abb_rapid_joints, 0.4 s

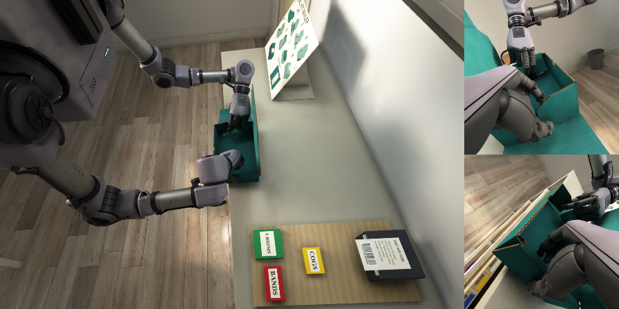R joints -10 2 108 -145 80 83, 367 -95 840, 34 -9 -94, 1 100 -9, 38, tips 15 20 124, 23 74 125, 5 73 125, -11 40 66, -27 37 59. L joints 10 10 74 -119 102 92, 367 119 840, -28 -23 -93, 2 97 -25, 12, tips 15 -27 124, 22 -65 125, 5 -43 74, -11 -40 66, -27 -38 59. Torso joints 673. Base. Camera 389 -488 1559, -3 55 -83, 100 -6 -8
T_ROB_R: MoveAbsJ [-10.4,2.5,108.3,-145.4,80.2,83.4], vmax, fine, tool0;
T_ROB_R: g_MoveTo 38.2;
T_ROB_R: Set_thumb [14.9,20.1,124.4];
T_ROB_R: Set_index [22.9,73.6,125.3];
T_ROB_R: Set_middle [5.0,72.9,125.3];
T_ROB_R: Set_ring [-11.3,40.0,66.0];
T_ROB_R: Set_little [-27.0,37.4,59.3];
T_ROB_L: MoveAbsJ [9.5,10.1,74.1,-119.4,102.0,92.4], vmax, fine, tool0;
T_ROB_L: g_MoveTo 11.8;
T_ROB_L: Set_thumb [14.7,-27.3,124.3];
T_ROB_L: Set_index [22.1,-64.9,125.1];
T_ROB_L: Set_middle [5.0,-43.3,74.2];
T_ROB_L: Set_ring [-11.3,-40.2,65.7];
T_ROB_L: Set_little [-27.1,-37.6,58.5];
Set_torso [672.7];
Set_base [0.0,0.0,0.0];

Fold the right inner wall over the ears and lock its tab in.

T_ROB_R: MoveAbsJ [-10.6,2.5,108.6,-145.4,80.3,83.5], vmax, fine, tool0;
T_ROB_R: g_MoveTo 36.9;
T_ROB_R: Set_thumb [14.9,20.9,125.1];
T_ROB_R: Set_index [22.9,71.8,125.2];
T_ROB_R: Set_middle [5.0,73.5,125.5];
T_ROB_R: Set_ring [-11.5,40.2,65.4];
T_ROB_R: Set_little [-27.3,37.3,59.4];
T_ROB_L: MoveAbsJ [9.7,9.8,71.6,-120.1,102.6,92.7], vmax, fine, tool0;
T_ROB_L: g_MoveTo 2.6;
T_ROB_L: Set_thumb [14.8,-35.2,124.4];
T_ROB_L: Set_index [20.9,-60.3,125.2];
T_ROB_L: Set_middle [5.0,-43.3,74.3];
T_ROB_L: Set_ring [-11.4,-40.2,65.8];
T_ROB_L: Set_little [-27.0,-37.6,59.5];
Set_torso [671.8];
